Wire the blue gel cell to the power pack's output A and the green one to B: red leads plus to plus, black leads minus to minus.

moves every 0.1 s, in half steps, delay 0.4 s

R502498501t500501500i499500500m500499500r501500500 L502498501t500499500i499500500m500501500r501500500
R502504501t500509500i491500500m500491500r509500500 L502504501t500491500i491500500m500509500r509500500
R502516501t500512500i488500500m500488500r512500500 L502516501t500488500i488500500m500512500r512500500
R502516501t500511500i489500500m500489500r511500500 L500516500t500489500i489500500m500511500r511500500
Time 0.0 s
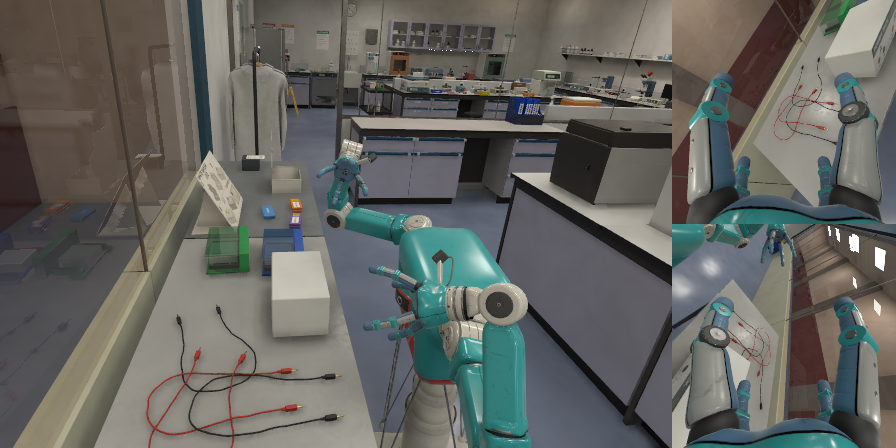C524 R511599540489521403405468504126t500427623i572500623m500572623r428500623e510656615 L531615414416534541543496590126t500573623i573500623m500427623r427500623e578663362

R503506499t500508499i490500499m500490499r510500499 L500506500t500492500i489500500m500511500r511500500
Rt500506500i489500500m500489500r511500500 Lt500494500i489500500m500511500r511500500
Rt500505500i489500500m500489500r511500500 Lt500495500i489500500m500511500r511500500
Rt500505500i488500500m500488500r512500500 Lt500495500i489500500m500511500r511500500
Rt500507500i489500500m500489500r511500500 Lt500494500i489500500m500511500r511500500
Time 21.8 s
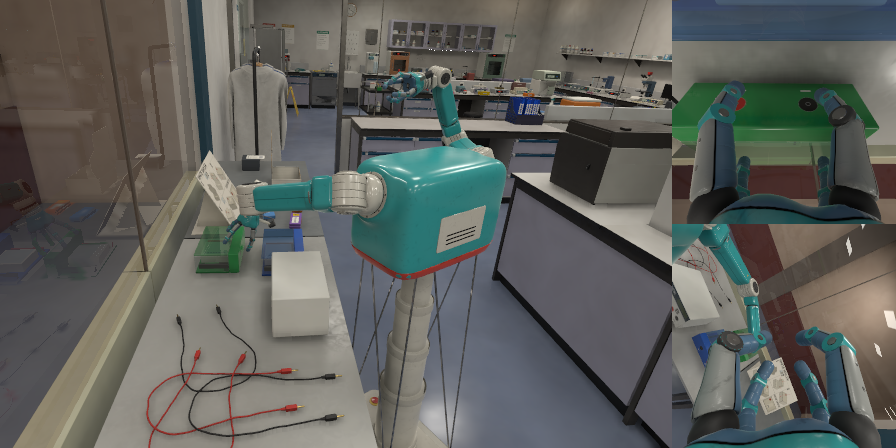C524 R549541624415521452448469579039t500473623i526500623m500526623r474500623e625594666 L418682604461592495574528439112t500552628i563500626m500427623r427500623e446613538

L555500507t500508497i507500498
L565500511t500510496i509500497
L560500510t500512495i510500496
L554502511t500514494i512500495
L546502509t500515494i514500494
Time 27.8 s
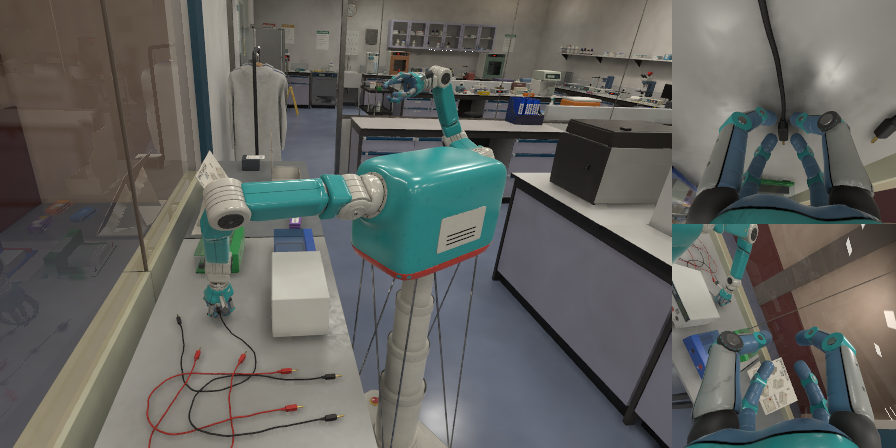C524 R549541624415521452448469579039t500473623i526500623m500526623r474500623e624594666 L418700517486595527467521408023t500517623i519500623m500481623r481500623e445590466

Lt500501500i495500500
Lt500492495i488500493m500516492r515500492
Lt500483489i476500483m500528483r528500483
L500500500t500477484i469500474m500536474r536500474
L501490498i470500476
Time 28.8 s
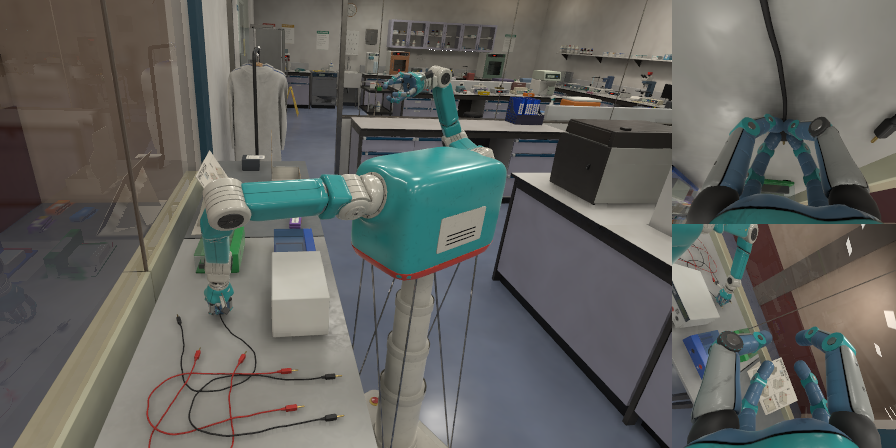C524 R549541624415521452448469579039t500473623i526500623m500526623r474500623e624594666 L418699517486595527467521408007t500507621i509500621m500486624r487500624e445590466

L502480500
hold
hold
L500498498
hold
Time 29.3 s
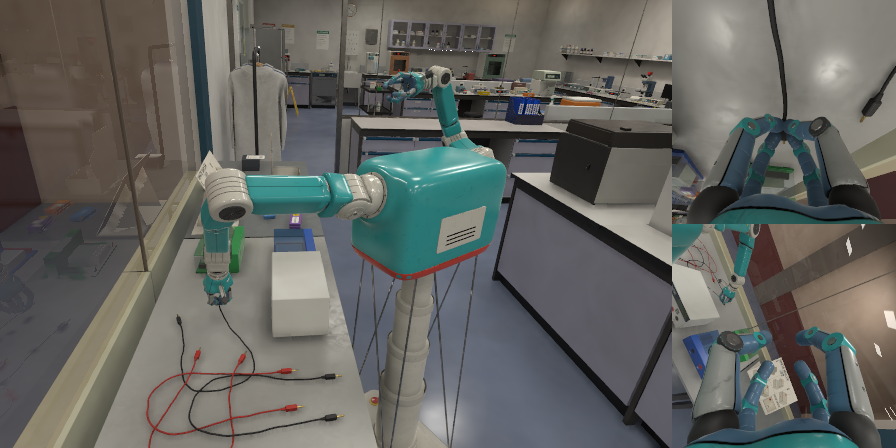C524 R549541624415521452448469579039t500473623i526500623m500526623r474500623e624594666 L418691517486595527467521408007t500507621i509500621m500487624r487500624e447583464

hold
L519484501
L538468503
L559452506
L575440510
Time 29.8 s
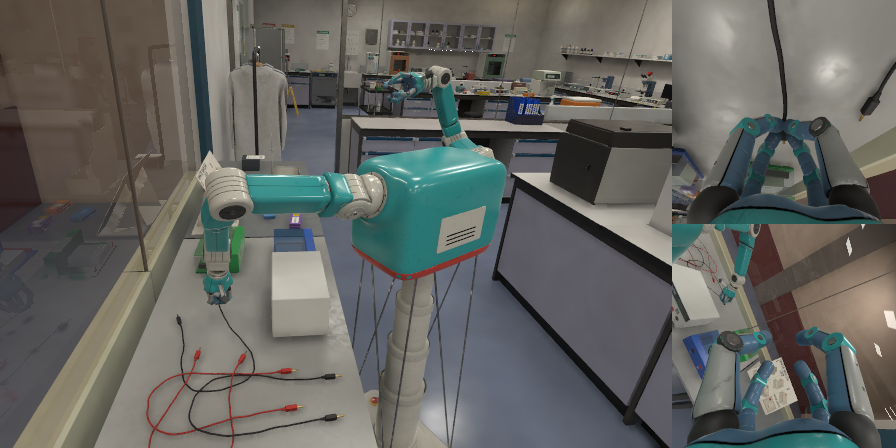C524 R549541624415521452448469579039t500473623i526500623m500526623r474500623e624594666 L418691517486595527467521408007t500507621i509500621m500487624r487500624e447583464

L582432516
L583424527500498500500
L574420541500494498500
L562422550501492498500t500485490i477500483m500529479r529500479
L539444540502494500500t500483488i474500480m500532476r532500476
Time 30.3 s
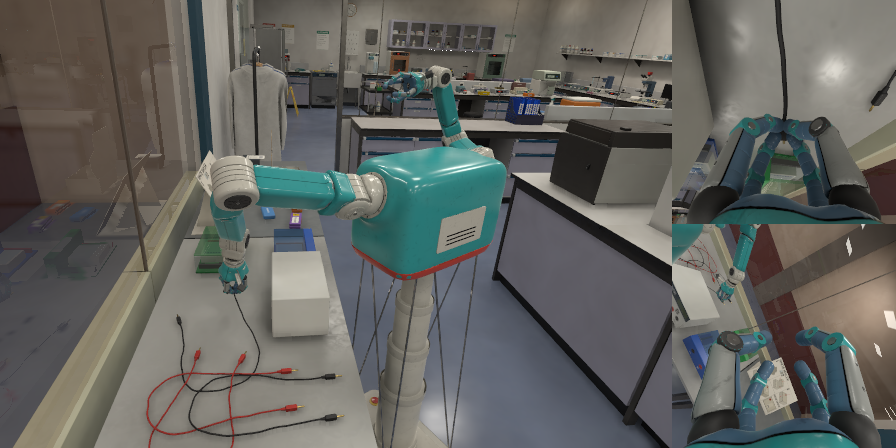C524 R549541624415521452448469579039t500473623i526500623m500526623r474500623e624594666 L432680519486595527467521408007t500507621i509500621m500487624r487500624e452575460

L517466527500496500500t500484490i476500482m500530478r530500478
L507478521500496500500t500487492i479500485m500527482r528500482e491496515
L507480519500496500500i480500486m500526483r526500483e492490517
L511482518500496498500e494490516
L511478520502496500500e496496516
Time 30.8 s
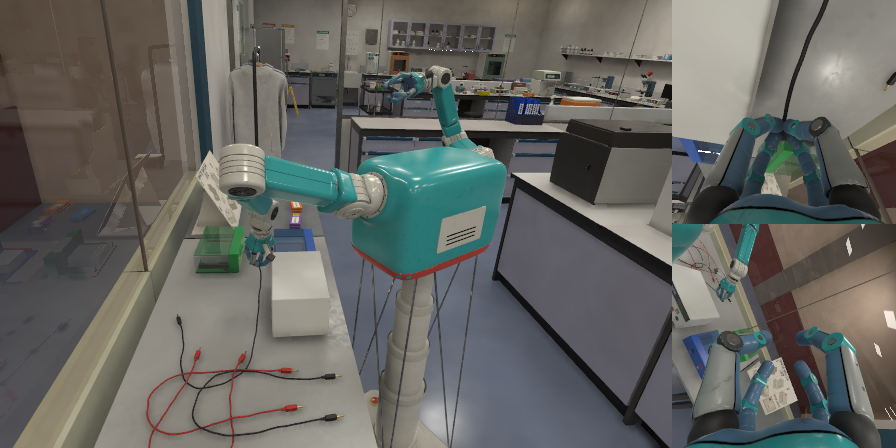C524 R549541624415521452448469579039t500473623i526500623m500526623r474500623e624594666 L448662530484595527472522407007t500507621i509500621m500487624r487500624e457567458

L509478520e496498507
L508476523502496500500e493506506
L504468542500492500500e473564499
L500454566500486502500e451634504
L494448582500484502500e439664546
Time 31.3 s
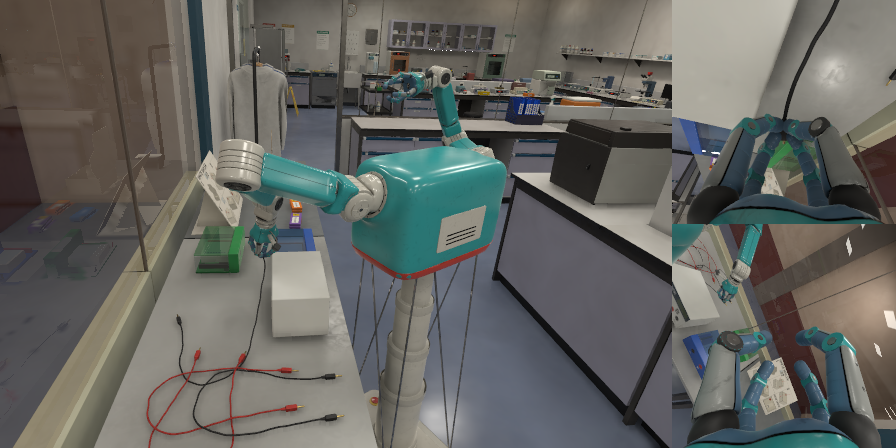C524 R549541624415521452448469579039t500473623i526500623m500526623r474500623e625594666 L450657535483595526476522406007t500507621i509500622m500487624r487500624e455565461

L487450594500482500500t500485490i477500483m500529479r529500479
L479454604500478502500t500482487i473500478m500533474r533500474
L471462606500476502500t500486491i478500484m500528481r528500481
L465466606500472502500t500487492i480500486m500526483r526500483
L461472607500470502500
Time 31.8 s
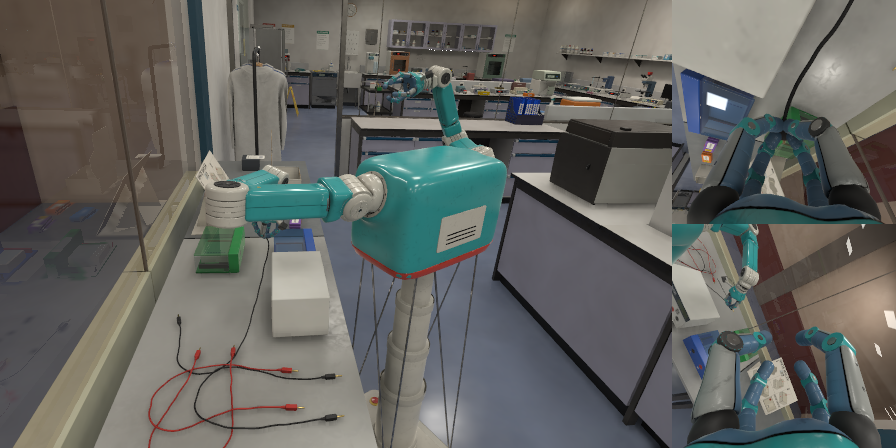C524 R549541624415521452448469579039t500473623i526500623m500526623r474500623e625594666 L450646551481595525486523404007t500507621i509500622m500487624r487500624e446589465

L461478609500466502500t500486491i478500484m500528481r528500481
L462484611500460502500e502488621
L469494605501454504500t500484489i476500481m500530478r531500478e510480615
L483510589501446504500t500482487i473500478m500533474r533500474e520486604
L503530559503440503500t500481486i472500477m500534473r534500473e522496581
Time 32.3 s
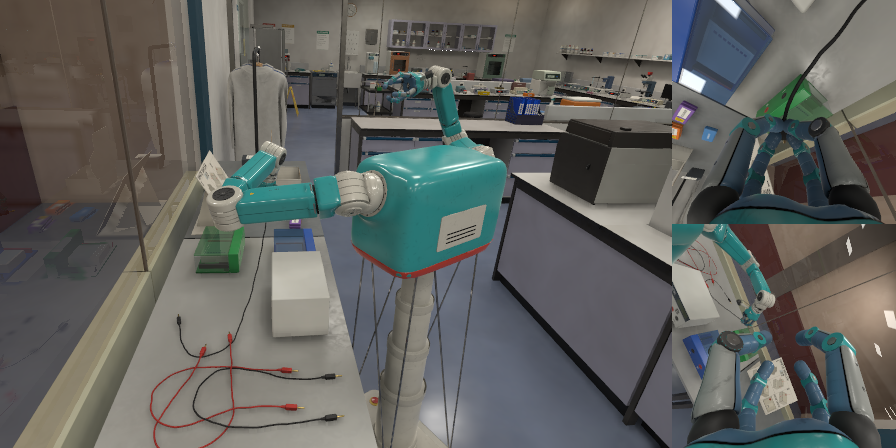C524 R549541624415521452448469579039t500473623i526500623m500526623r474500623e625593666 L440638581474595519512523403007t500507621i509500622m500487624r487500624e437606500

L522558513503442503500e514510540
L527578475503450503500t500482488i473500479m500533475r533500475e505524503
L514582455502464501500t500487492i480500486m500526483r527500483e499536478
L498572453502476500500e496536468
L491556463500486500500
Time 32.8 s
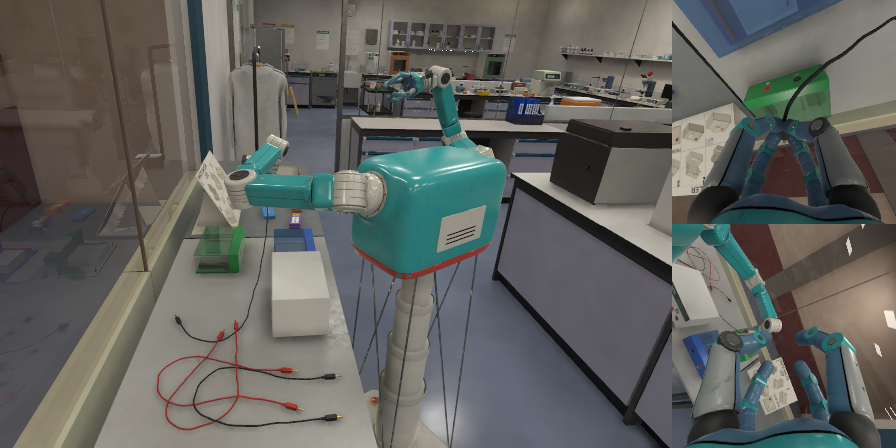C524 R549541624415521452448469579039t500473623i526500623m500526623r474500623e625593666 L436642603467594504555523420007t500507621i509500622m500487624r487500624e440603530

L490536478500494500500
L495516489500498500500
hold
hold
L497510503
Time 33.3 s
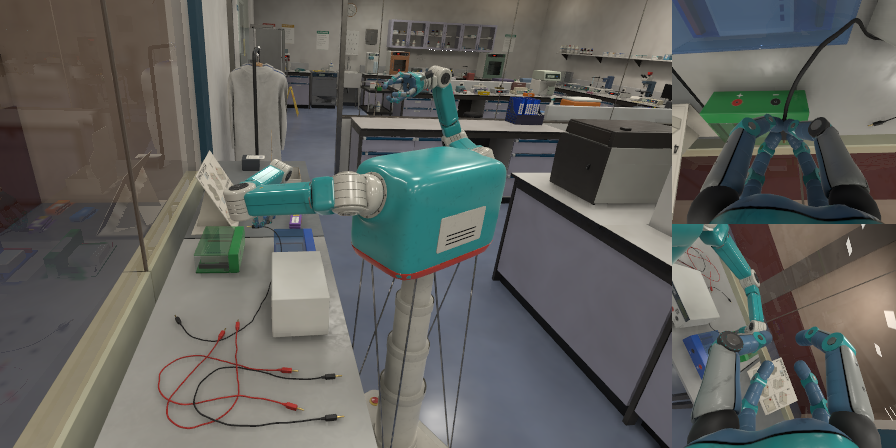C524 R549541624415521452448469579039t500473623i526500623m500526623r474500623e624594666 L437660594465594496573525437007t500507621i509500622m500487624r487500624e440611526

L494528508500500502500
L495550514
L497564519500500502500
L497570519
L496568517500500502500t500486491i478500484m500528481r528500481
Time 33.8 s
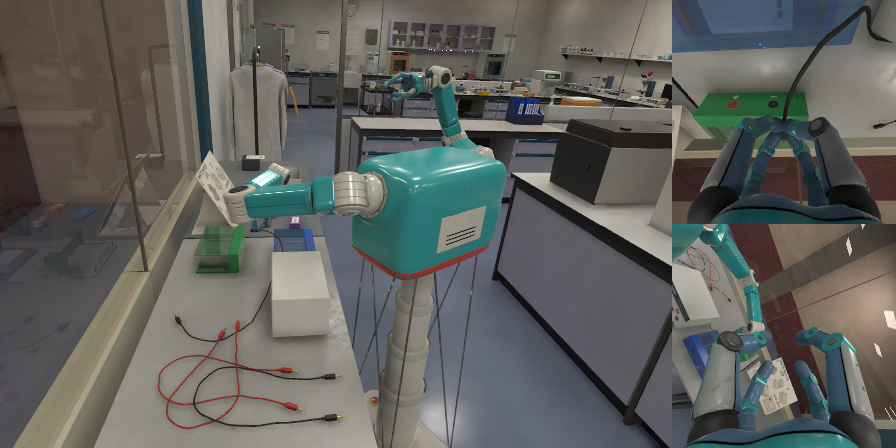C524 R549541624415521452448469579039t500473623i526500623m500526623r474500623e624594666 L436665593465594496574525438007t500507621i509500622m500487624r487500624e440613524

L497558513t500485490i477500483m500529480r530500479
L496548507
L495532503m500529479
L498520499
L500508498
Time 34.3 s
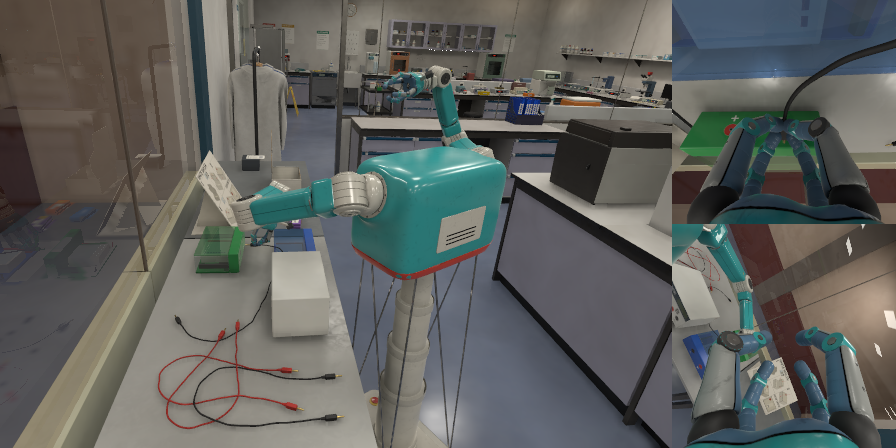C524 R549541624415521452448469579039t500473623i526500623m500526623r474500623e624594666 L434683598464593495574526438007t500507621i509500622m500487624r487500624e445621529

hold
hold
hold
hold
L495496497
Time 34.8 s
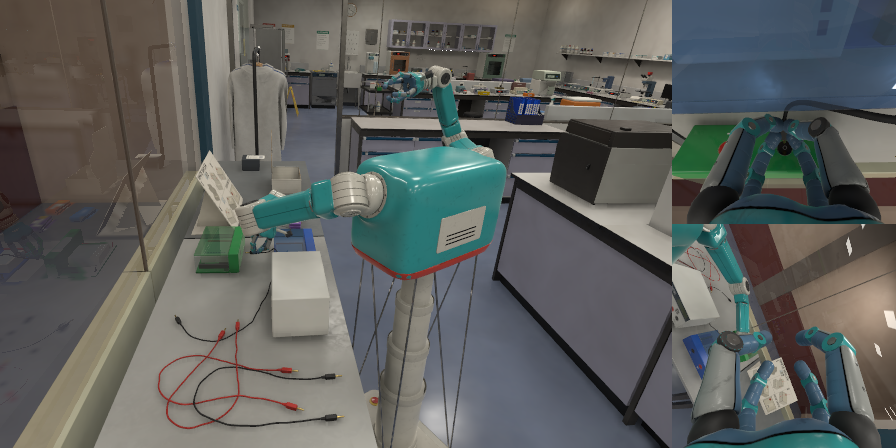C524 R549541624415521452448469579039t500473623i526500623m500526623r474500623e624594666 L433690599463593496574526437007t500507621i509500622m500487624r487500624e447625531

L491496496500500502500
L489496497
L489498497
L489498497
L491498496
L491496496
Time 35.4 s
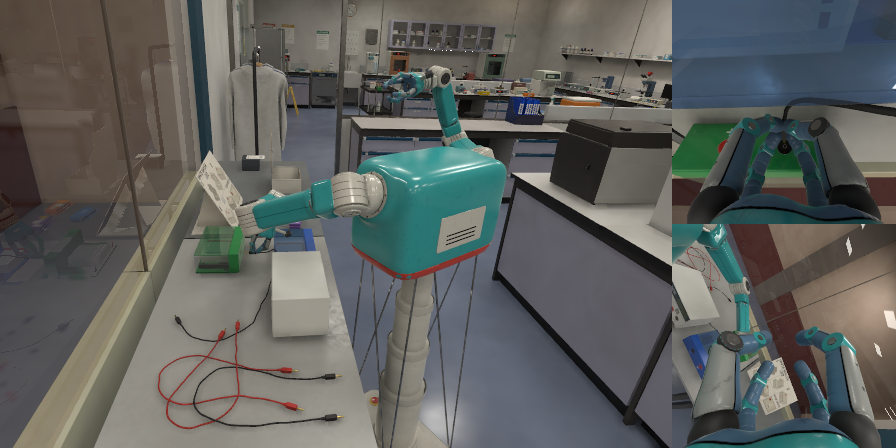C524 R549541624415521452448469579039t500473623i526500623m500526623r474500623e624594666 L432690599463593496573526438007t500507621i509500622m500487624r487500624e447625530

L491496498
L491496498
L493496498
Lt500484489i475500481m500531478r531500477
Lt500482487i473500478m500533474r534500474
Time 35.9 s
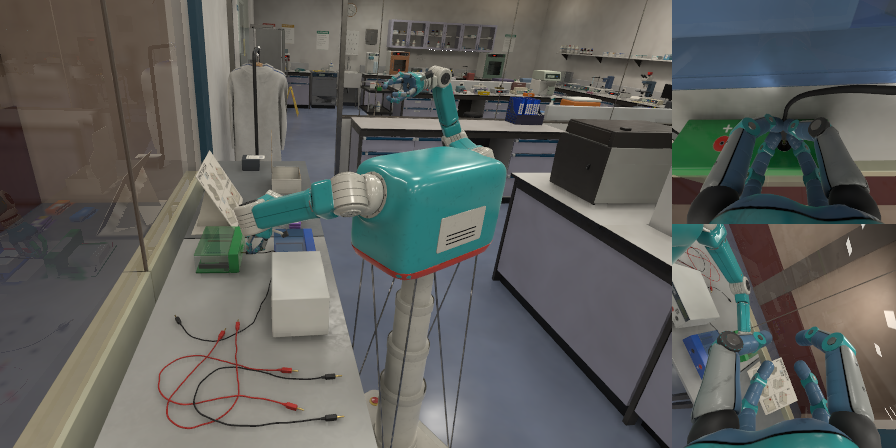C524 R549541624415521452448469579039t500473623i526500623m500526623r474500623e624594666 L429690598463593496573527437007t500507621i509500622m500487624r487500624e446625530

L498498499t500481486i472500476m500534472r535500472
hold
L496498499
L487498497
L479496497
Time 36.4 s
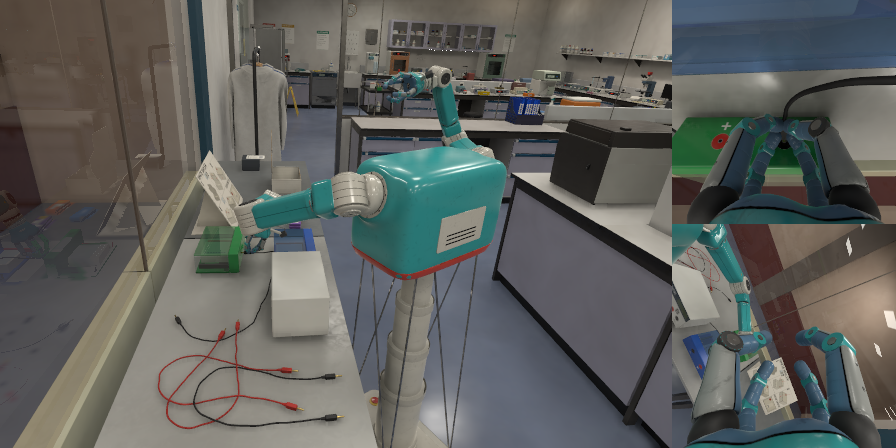C524 R549541624415521452448469579039t500473623i526500623m500526623r474500623e624594666 L428690598463593496573526437007t500507621i509500622m500487624r487500624e446624530

L470496495
L470496495e496488499
L472496495
hold
hold
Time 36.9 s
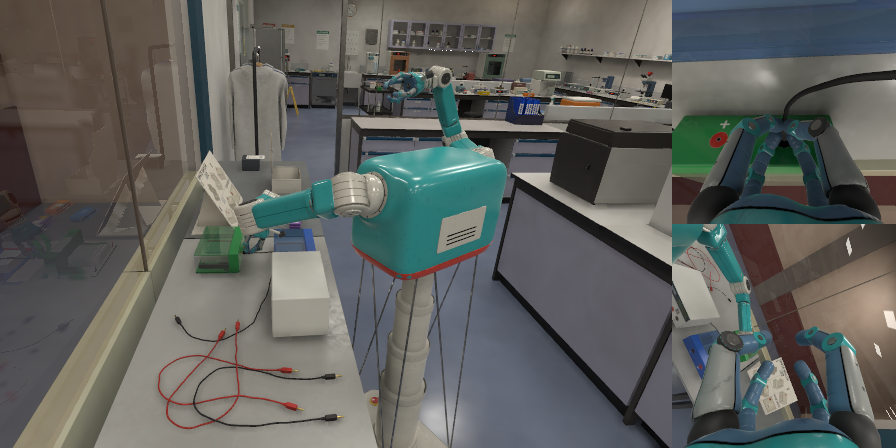C524 R549541624415521452448469579039t500473623i526500623m500526623r474500623e624594666 L427690598463593496573526437007t500507621i509500622m500487624r487500624e446624529

hold
L491496498
L498496499500500502500
L502496500
L506496500
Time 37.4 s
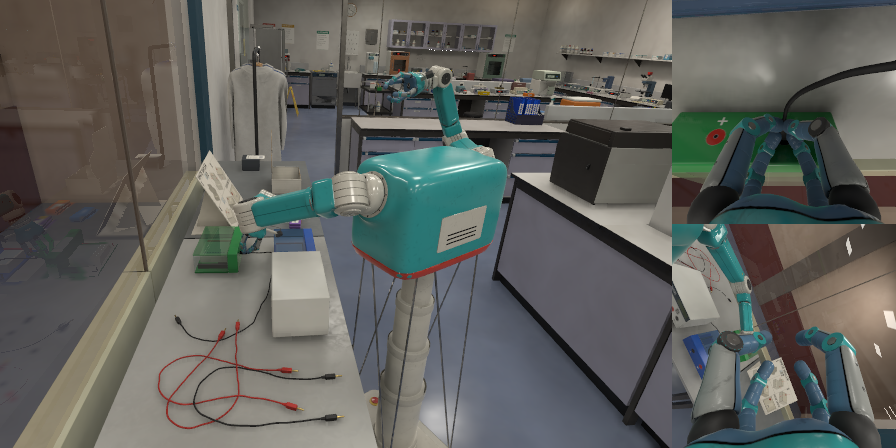C524 R550541624415520452448469579039t500473623i526500623m500526623r474500623e625594666 L424690597464593496573526437007t500507621i509500622m500487624r487500624e446623529

hold
Lt500483488i474500480m500532476r532500476
Lt500481486i472500476m500534472r535500472
hold
Li472500477m500534473r534500473
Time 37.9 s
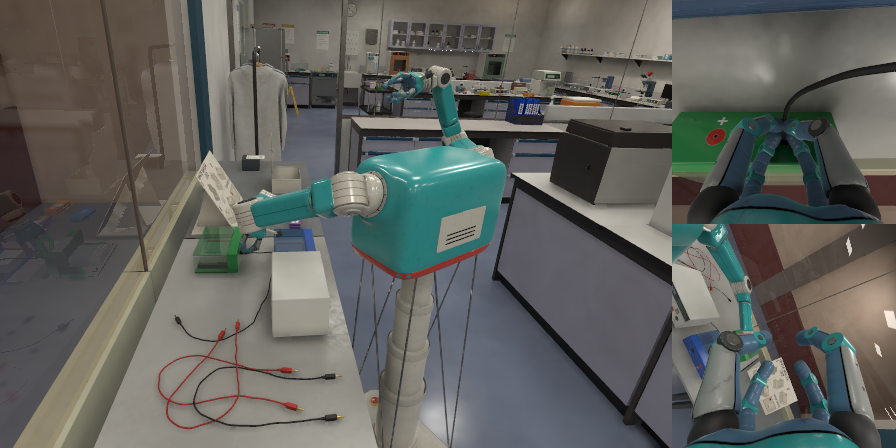C524 R549541624415521452448469579039t500473623i526500623m500526623r474500623e625594666 L424690597463593496573526437007t500507621i509500622m500487624r487500624e446623529

L504496499t500490492i481500485m500525482r525500482
Lt500506499i501500497m500504494r505500494
L504496499500500502500t500516502i516500501m500489499r489500499
L504494501t500519503i519500502m500486500r486500500
L508492500t500518503i518500503m500484501r484500501
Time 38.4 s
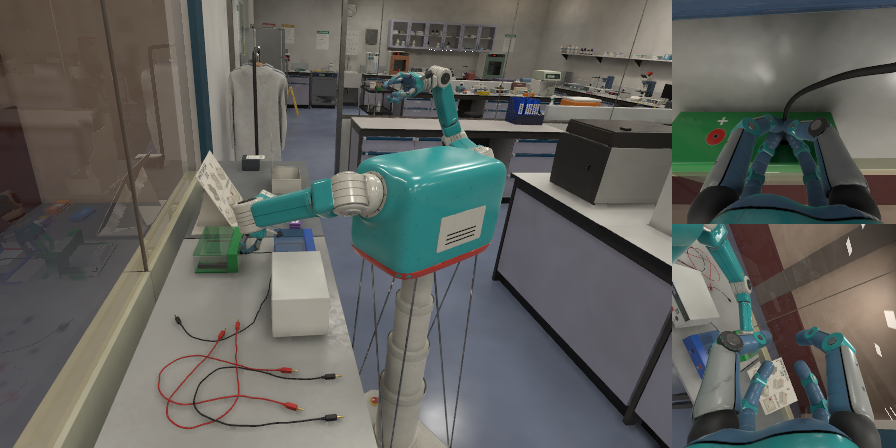C524 R549541624415521452448469579039t500473623i526500623m500526623r474500623e625594666 L424690597463593496573527437007t500507621i509500622m500487624r487500624e446623529

L508488498t500508501i509500502m500492501r492500501
L508480498t500502500i502500500m500498500r498500500
L510470500t500498500
L505456495500504500500i499500500
L494446483500510498500t500499500
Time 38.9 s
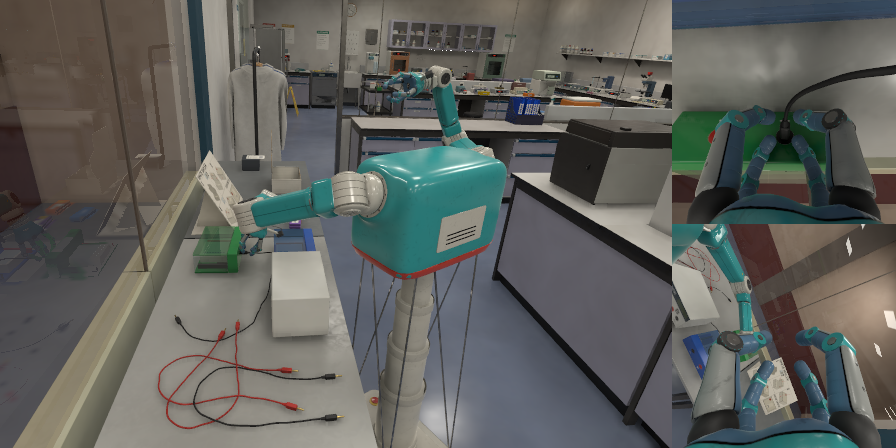C524 R549541624415521452448469579039t500473623i526500623m500526623r474500623e625594666 L425689597462592496573527437036t500525623i524500623m500476623r476500623e446623529

L470448464500520498500
L445456446500528498500
L429470431500532498500
L424482426500532498500
L421490425500532498500e486466421
